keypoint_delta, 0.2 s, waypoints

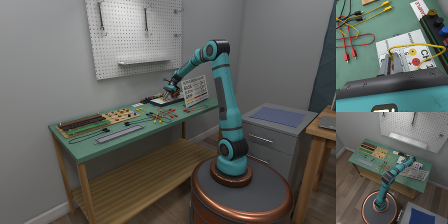R -42 447 1577, -52 75 -42, -63 0 78, 10. Base. Camera 1252, -1 34 94, 100 2 0

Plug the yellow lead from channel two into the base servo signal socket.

R500500499495501510507500495 B500500500
